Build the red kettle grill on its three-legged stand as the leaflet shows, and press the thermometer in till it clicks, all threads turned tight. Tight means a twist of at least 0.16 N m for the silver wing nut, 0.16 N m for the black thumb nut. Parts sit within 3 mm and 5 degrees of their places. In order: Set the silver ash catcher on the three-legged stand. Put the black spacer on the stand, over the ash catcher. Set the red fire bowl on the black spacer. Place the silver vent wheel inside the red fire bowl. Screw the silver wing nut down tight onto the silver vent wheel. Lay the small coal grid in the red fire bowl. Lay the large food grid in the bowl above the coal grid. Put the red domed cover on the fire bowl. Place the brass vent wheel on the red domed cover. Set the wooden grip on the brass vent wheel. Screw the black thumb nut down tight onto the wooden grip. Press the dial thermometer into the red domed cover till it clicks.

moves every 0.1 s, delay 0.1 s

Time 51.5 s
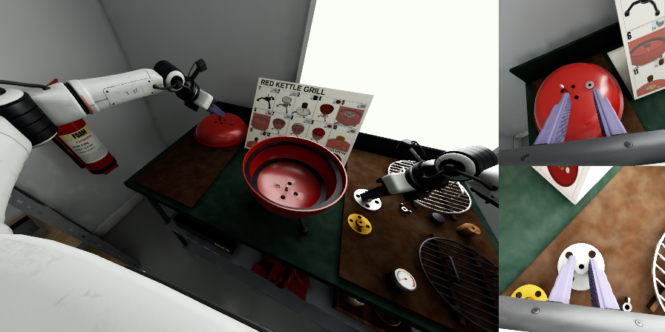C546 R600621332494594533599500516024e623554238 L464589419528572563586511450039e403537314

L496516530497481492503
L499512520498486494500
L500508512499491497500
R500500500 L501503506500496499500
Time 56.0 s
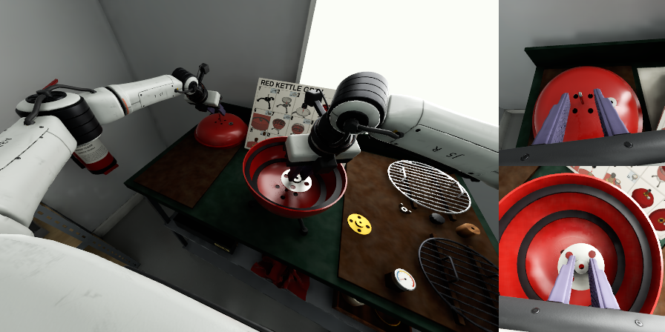C546 R529592328496594534599501510024e598541271 L462595430520572566596500471042e414541319

R491513501
R496507501
R499505500499500501500
R500505499
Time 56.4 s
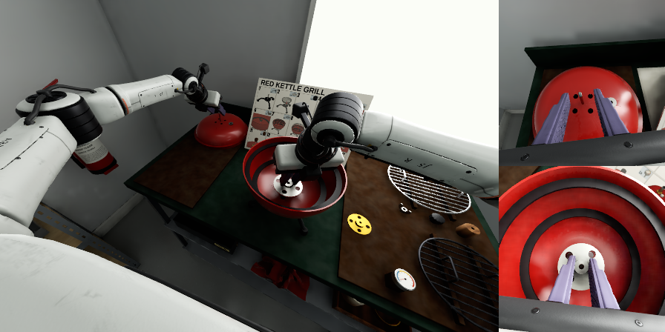C546 R527596328495594533599501510024e596544272 L462595430520572566596500471042e414541319

R501506500500500500500
R501506500
R500504500
R500502500
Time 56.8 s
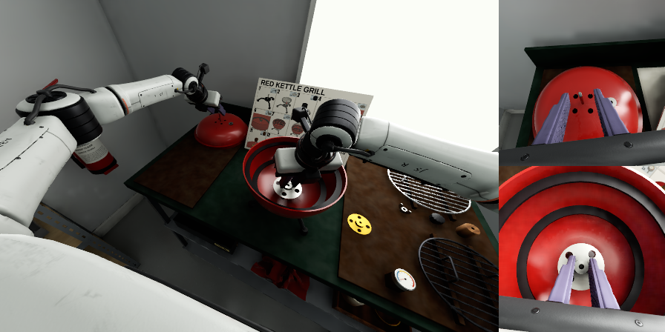C546 R527598328495594533599501510024e596545272 L462595430520572566596500471042e414541319

hold
hold
R499504500
R499508500
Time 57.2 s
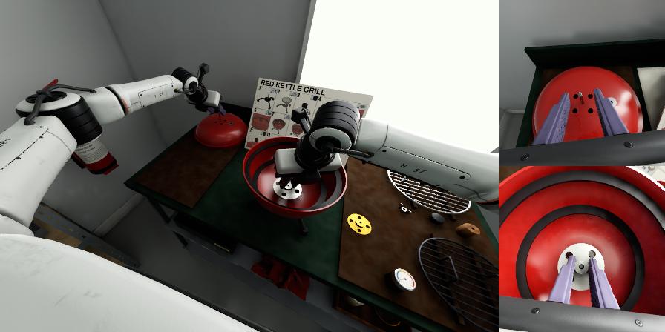C546 R527599328495594533599501510024e596545272 L462595430520572566596500471042e414541319

R500508500500501499500
R500505500
R500503500500500500500
R500501500500500500516
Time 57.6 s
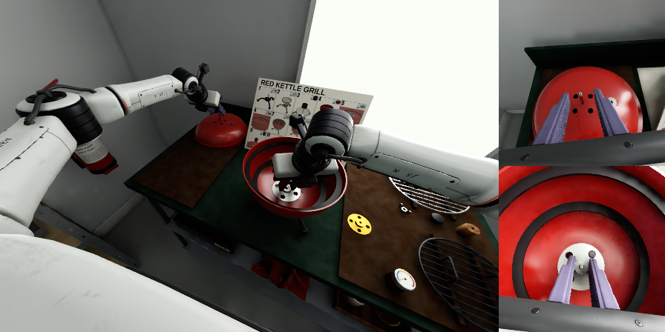C546 R527602328496594533600500509024e596546272 L462595430520572566596500471042e414541319

R500500500500500500500
R500500500
hold
hold
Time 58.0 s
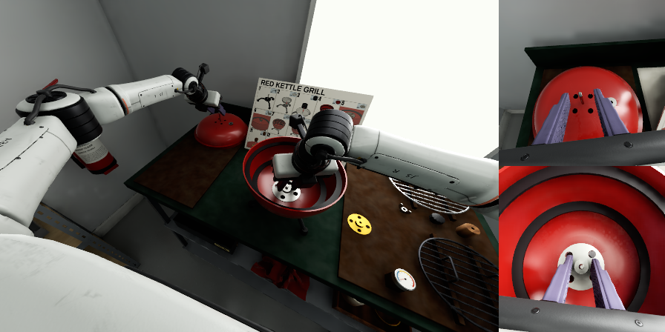C546 R527602328496594534600500509040e596547272 L462595430520572566596500471042e414541319

hold
R500498499
R501489498
R502478496
R506466494498499500500
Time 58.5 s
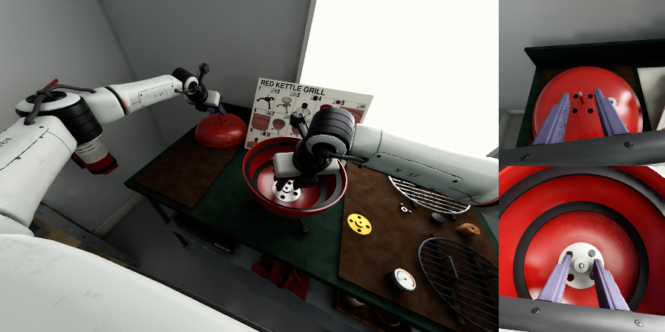C546 R527599327496594534600501509040e596544272 L462595430520572566596500471042e414541319

R513458493497498499500
R524457494496497499500
R534460495495497499500
R544468496495498499500
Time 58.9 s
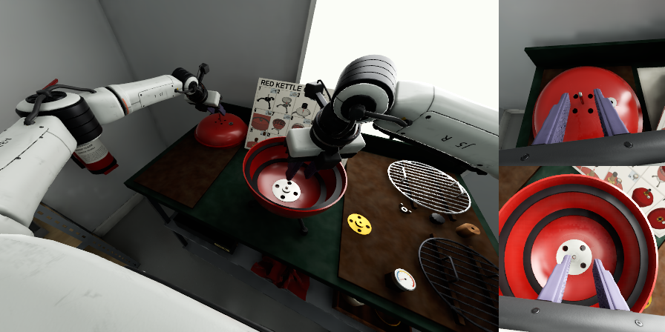C546 R535581325496596529599500513040e602535268 L462595430520572566596500471042e414541319

R551478496495498499500
R555488497495497499500
R557497498496497498500
R557505499496498498500
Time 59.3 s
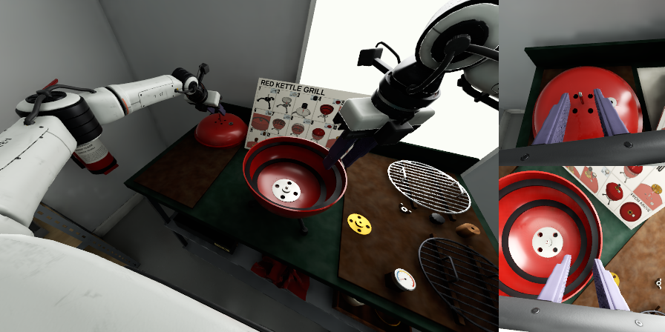C546 R558572323496597522599500517040e612533258 L462595430520572566596500471042e414541319

R556511499495498499503
R555517498495498499500
R554522498496497498504
R552526498496497498500
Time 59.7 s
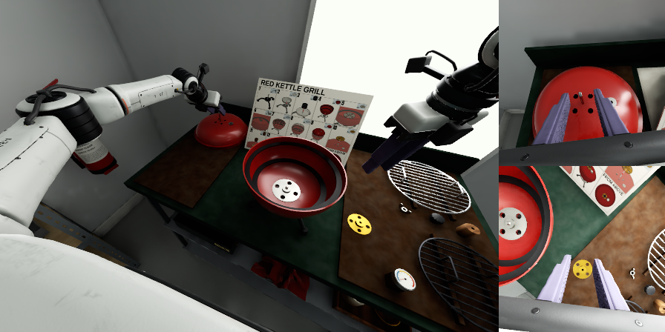C546 R580577322496599516598500520040e618535251 L462595430520572566596500471042e414541319

R550529498496498498500
R548532499496498498500
R546535498496497498500
R543538498496497499500
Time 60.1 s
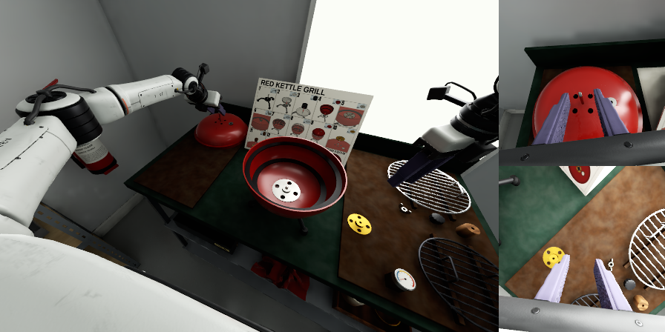C546 R605592322498600508597500525044e622541244 L462595430520572566596500471042e414541319

R539538498496498499503
R531536498496498498500
R523531498497498498500
R515523500
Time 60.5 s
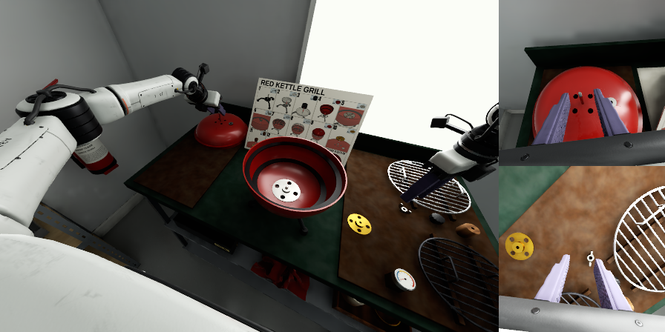C546 R620608321499600501596501528044e621546245 L462595430520572566596500471042e414541319

R509515500499499499500
R504508500
hold
hold
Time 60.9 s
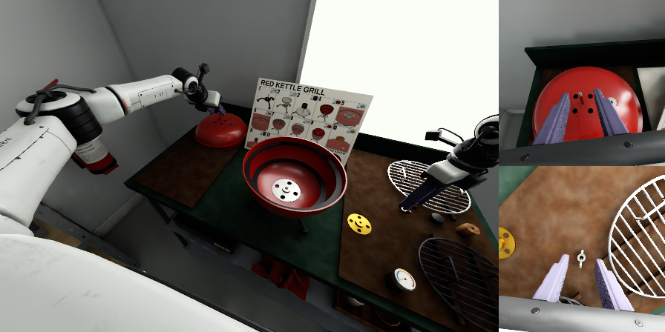C546 R624614320500600500596500530047e621547246 L462595430520572566596500471042e414541319

hold
hold
hold
R500507499500499500491
R499514499500498500484
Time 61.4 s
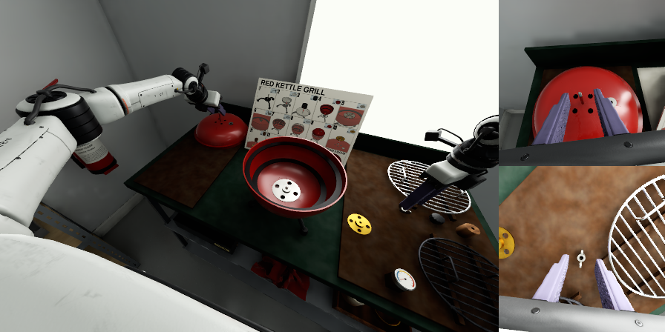C546 R624614320500600500595500530047e621547246 L462595430520572566596500471042e414541319

R499517499
R500516500500499500481
R500513500
R500509500
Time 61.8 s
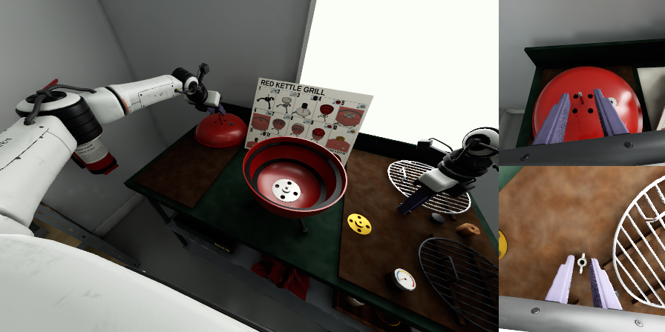C546 R624621320500600500595500532028e620550245 L462595430520572566596500471042e414541319

R500505500
hold
hold
R500500500500500500473
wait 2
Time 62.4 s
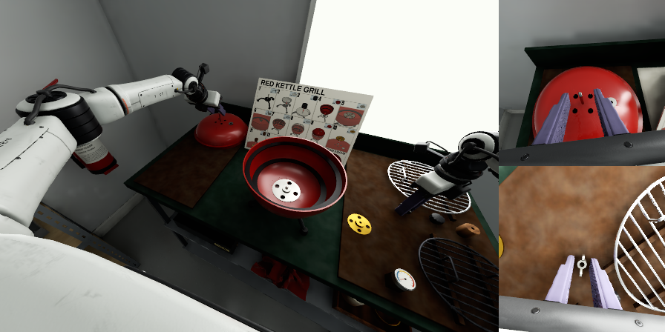C546 R624623320500600500595500532028e620551245 L462595430520572566596500471042e414541319

hold
hold
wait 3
R497489500500497500500
R494477501500492500500
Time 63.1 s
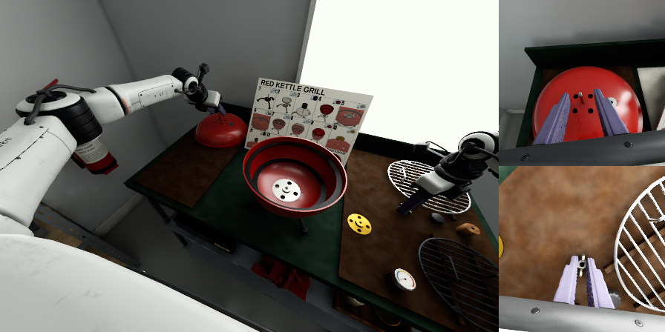C546 R624623320500600500595500532015e620551245 L462595430520572566596500471042e414541319

R486468502500482500500
R478465504500474500500
R472466505500470500500
R469467504500468500500
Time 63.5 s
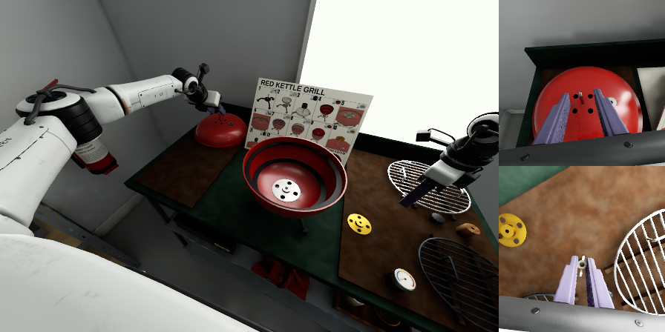C546 R618610321500600500584499555015e621546246 L462595430520572566596500471042e414541319

R467469504499468500500e495483510
R466470505499469500500e493483512
R465471505499469500500e491487514
R464472505500469501500
